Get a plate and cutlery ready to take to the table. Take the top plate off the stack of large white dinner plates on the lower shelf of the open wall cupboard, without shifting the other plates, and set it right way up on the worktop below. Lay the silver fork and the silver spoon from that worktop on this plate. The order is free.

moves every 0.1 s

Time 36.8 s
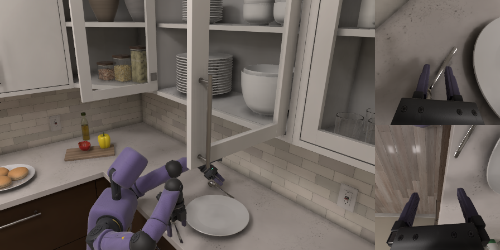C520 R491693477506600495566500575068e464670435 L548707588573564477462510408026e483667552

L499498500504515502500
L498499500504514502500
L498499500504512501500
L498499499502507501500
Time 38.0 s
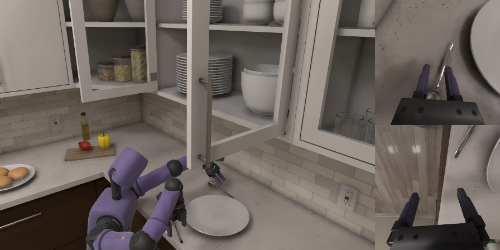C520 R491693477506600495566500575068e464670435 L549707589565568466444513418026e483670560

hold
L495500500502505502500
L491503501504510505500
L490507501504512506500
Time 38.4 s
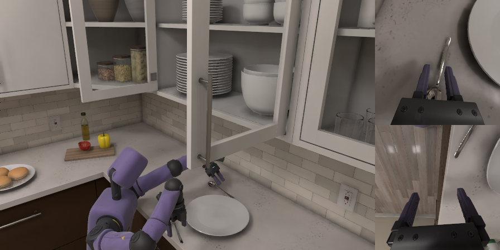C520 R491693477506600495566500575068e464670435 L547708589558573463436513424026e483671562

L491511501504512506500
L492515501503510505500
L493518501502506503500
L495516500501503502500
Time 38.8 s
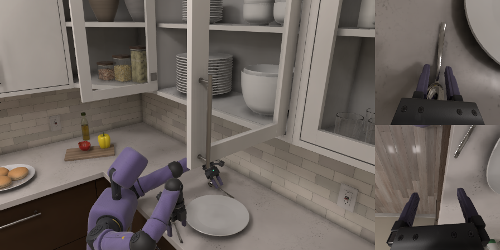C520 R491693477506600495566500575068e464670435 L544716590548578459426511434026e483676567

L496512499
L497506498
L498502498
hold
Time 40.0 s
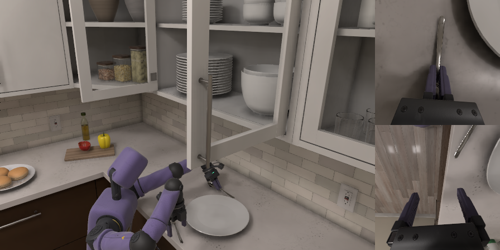C520 R491693477506600495566500575068e464670435 L544718590548578459426511434005e484678567

L496491498
L495483497
L493477497
L493476497
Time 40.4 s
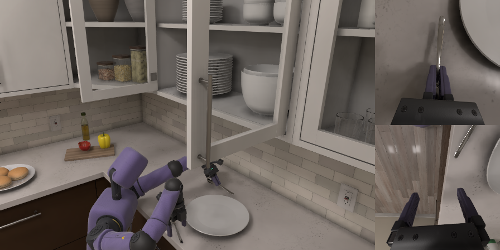C520 R491693477506600495566500575068e464670435 L543711590548578459426511434005e483674566

L495484497
hold
hold
hold
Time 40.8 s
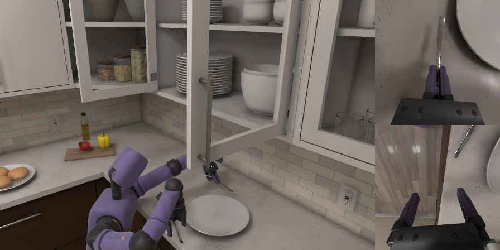C520 R491693477505600495566500575068e464670435 L542708590548578459426511434005e482672566

L494492484500505500500
L490486468501512500500
L489489457501516500500
L490495450500518500500
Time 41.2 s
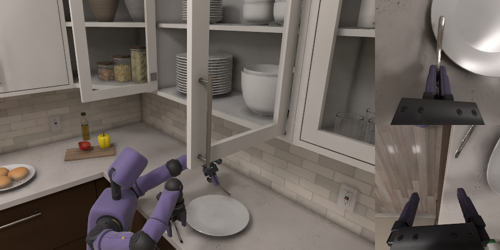C520 R491693477506600495566500575068e464670435 L539705575540578452415512448005e483668558

L493499445500519500500
L496501443500519501500
L498504444500519501500
L500507446499519500500
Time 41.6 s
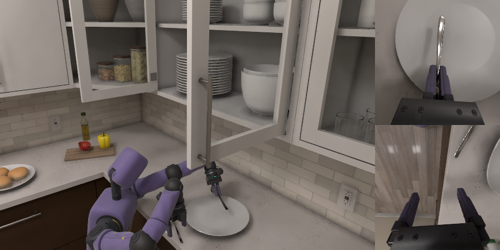C520 R491693477505600495566500575068e464670435 L539706551524578443404511475005e483668544

L501510453499518500500
L501512462500516500500
L500513473500510500500
L500513481
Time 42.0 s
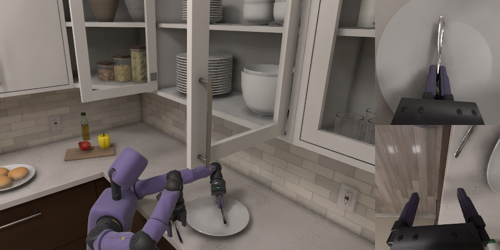C520 R491693477506600495566500575068e464670435 L541712536512578439401510493005e484672538

L499512490
L498509495
L498505498
hold
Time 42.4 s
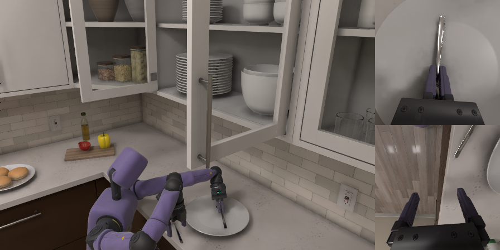C520 R491693477506600495566500575068e464670435 L541715534513578438401511493005e485674536

hold
hold
L498500500501500500520
hold
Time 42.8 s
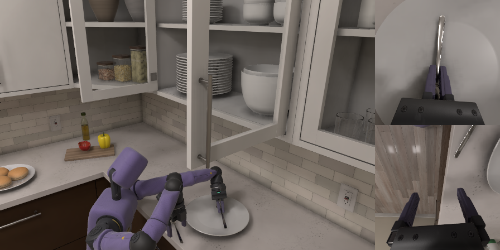C520 R491693477506600495566500575068e464670435 L541715534512578439401510493014e485674536

hold
hold
R498501503501501501460 L498496500
R497503508504503502460 L498492500
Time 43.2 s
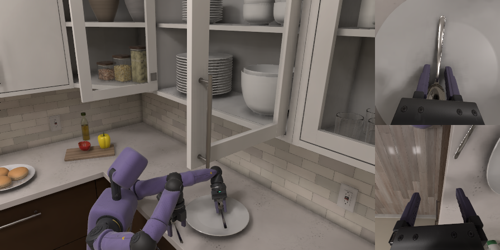C520 R491693478504600497567500574057e464670435 L541714534512578439401510493025e485674536

R497506515507506503462e501500502 L498486500500499500500
R497509521510509504500e500498502 L498480501500496500500
R497510525512511504500e501499502 L497475504500493499500
R497511529514511504500e503503502 L496472507500490499500
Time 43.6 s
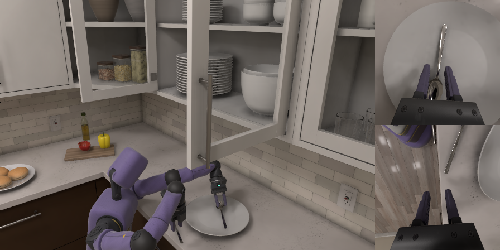C520 R490698487499599512577493564026e464669436 L541705535518578440402511485025e483670536

R497511532515512504500 L495469512500487500500
R497512533515512504500 L494465517500485500500
R496512535514512505500 L492461521499485500500
R494513536513513506500 L491458524499484500500
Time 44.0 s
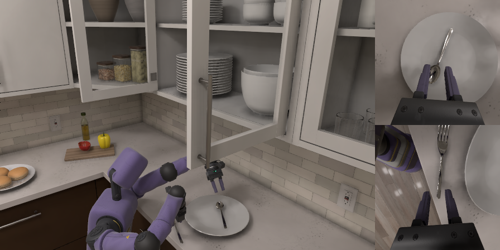C520 R489703502496594533588488546026e467673438 L538689544531578445407511464025e478662537

R494513533512512506500 L492460523500485500500
R496512525510510504500 L493467518500487500500
R498508515507507502500 L495478511500491500500
R498503506504503501500 L497491504
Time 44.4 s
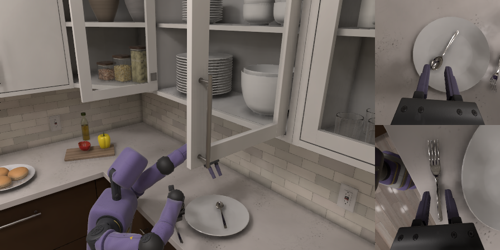C520 R487708512495590544594489533026e470676440 L536676551539578451415511448025e475656541

L498498500
hold
hold
hold
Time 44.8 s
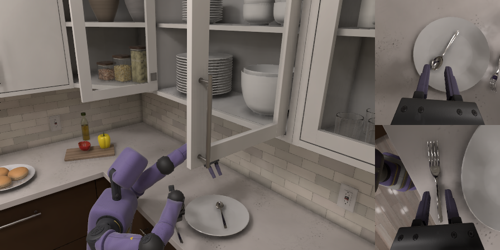C520 R487708512495589545594488533026e470677440 L536676551539578451415511449025e475656541

hold
hold
R499499500
hold
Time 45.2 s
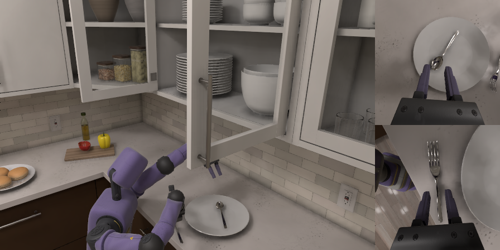C520 R488708512495589545594488533026e470677440 L536676551539578451415511449025e475656541

hold
R499509503502500502500
R499518505505500504500
R499520504
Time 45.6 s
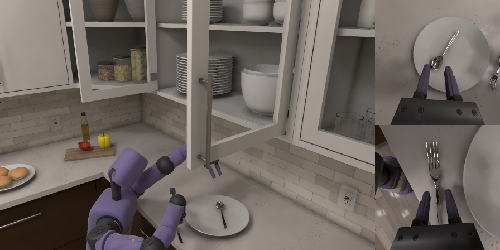C520 R488713514492587549594490532026e471680439 L536676551539578451415511449025e475656541

R499518501501500501500
R498514500
R498509500
R499505500
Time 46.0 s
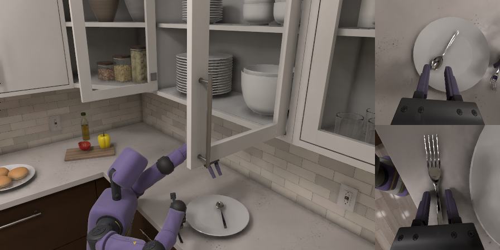C520 R488718514492587549594491532026e471684439 L536676551539578451415511449025e475656541

R499502499
hold
hold
R499500500500500500474
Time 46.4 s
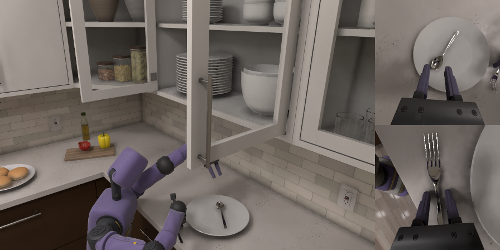C520 R488719514492587549594491532026e471684439 L536676551539578451415511449025e475656541

hold
hold
hold
hold
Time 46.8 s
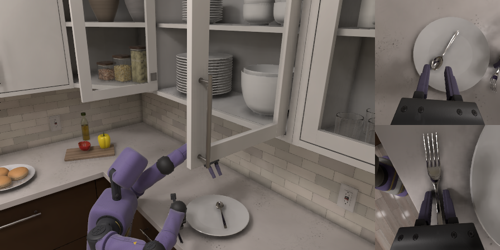C520 R488719514492587549594491532012e471684439 L536676551539578451415511449025e475656541

hold
hold
hold
R498498499
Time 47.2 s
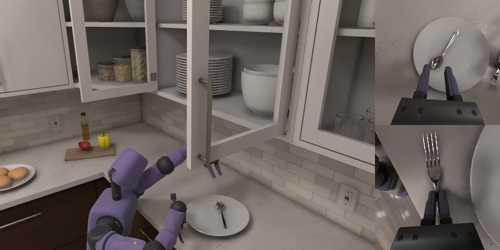C520 R488719514492587549594491532006e471684439 L536676551539578451415511449025e475656541

R497491498
R496483498
R494477498
R494476498
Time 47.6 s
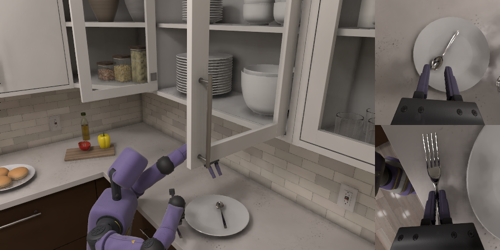C520 R486711513492587549594491532006e471681439 L536676551539578451415511449025e475656541

R496485498
hold
hold
hold
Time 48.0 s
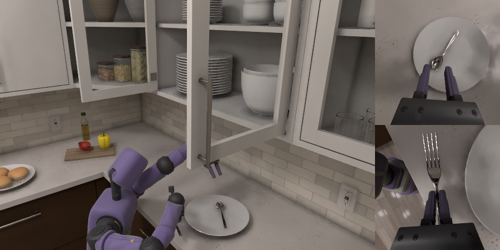C520 R486709513492587549594491532006e470679439 L536676551539578451415511449025e475656541

R513493504500506500500
R529488508500511500500
R541491513500513500500
R548496517500514499500
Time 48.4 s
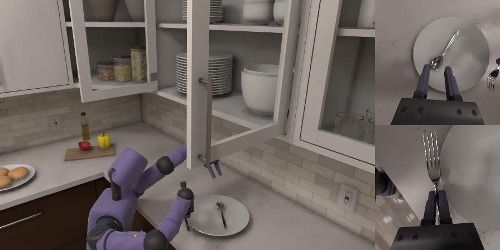C520 R500706517498587549598492517006e473678445 L536676551539578451415511449025e475656541

R549500521500513499500
R546502525500512499500
R540506527501511499500
R534511526501510498500
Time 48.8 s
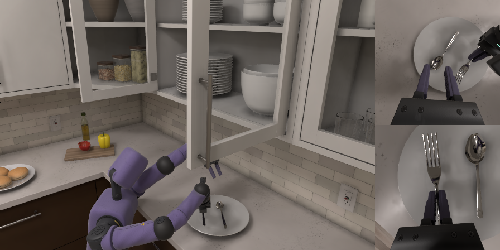C520 R520708529507587549600492500006e477678464 L536676551539578451415511449025e474656541

R523514519500507498500
R512515511
R505513504
R500510501
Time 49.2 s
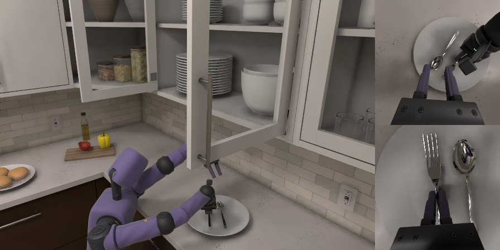C520 R526714534510587548600491496006e478682475 L536676551539578451415511449025e474656541

R498505499
hold
hold
hold
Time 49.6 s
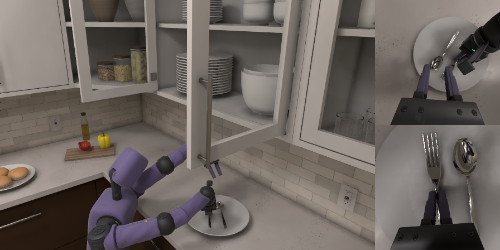C520 R526715534510587548600491496006e478683475 L536676551539578451415511449025e474656541

hold
hold
R496500498
hold
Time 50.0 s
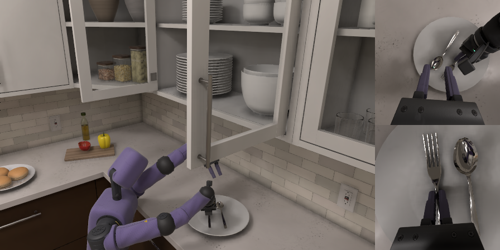C520 R526715534510587548599491496006e478683475 L536676551539578451415511449025e474656541

R496499498
hold
hold
R497500498500500500520
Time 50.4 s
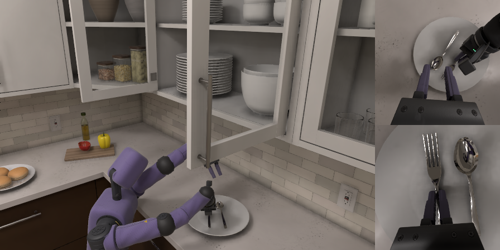C520 R526715534510587548600491496006e478683474 L536676551539578451415511449025e474656541

hold
hold
R497499499
R497497499
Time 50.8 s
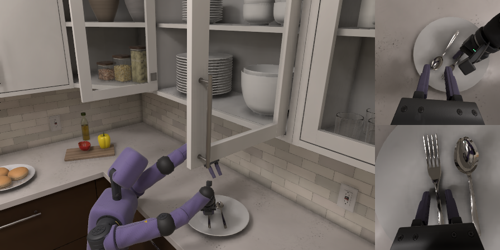C520 R525715534510587548600491496026e478683474 L536676551539578451415511449025e474656541

R496489498
R494479497500500500540
R490468496500500500540
R484461494501500500528
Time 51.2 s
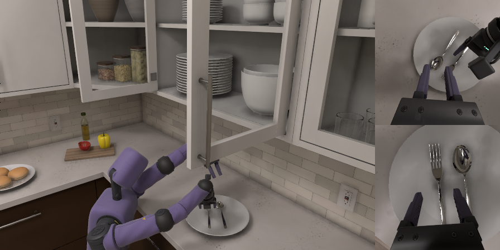C520 R523704533510587548600491496062e477678475 L536676551539578451415511449025e474656541

R478458490
R475458489500500500500
R477462490
R480469492
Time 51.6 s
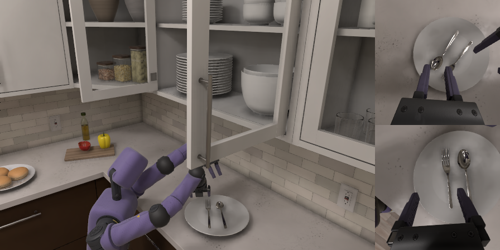C520 R514686529510587548599491496068e473668469 L536676551539578451415511449025e474656541

R487482495
R495494497
hold
hold
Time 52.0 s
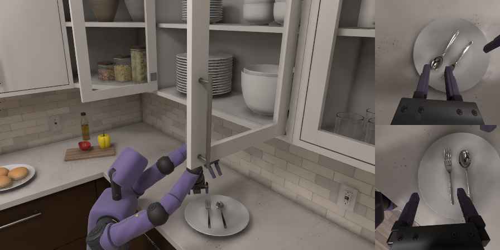C520 R512683528510587548600491496068e472666468 L536676551539578451415510449025e475656541

hold
hold
hold
hold
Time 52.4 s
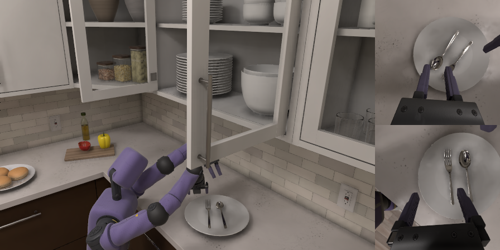C520 R512683528510587548600491496068e472666468 L536676551539578451415511449025e475656541

hold
hold
hold
hold
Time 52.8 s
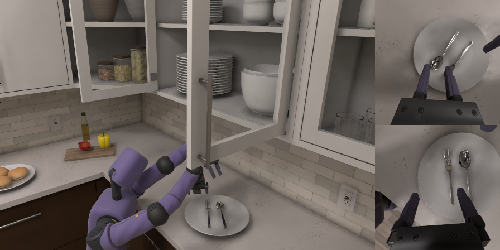C520 R512683528510587548600491496068e472666468 L536676551539578451415511449025e475656541

hold
hold
hold
hold
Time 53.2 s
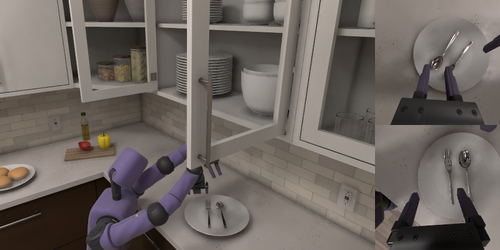C520 R512683528510587548600491496068e472666468 L536676551539578451415511449025e475656541

hold
hold
hold
hold
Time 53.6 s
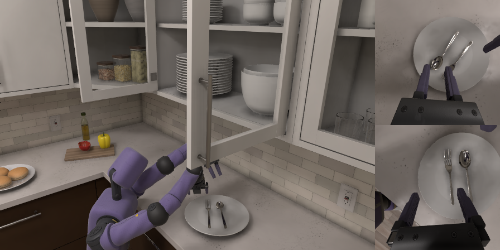C520 R512683528510587548600491496068e472666468 L536676551539578451415511449025e475656541

done
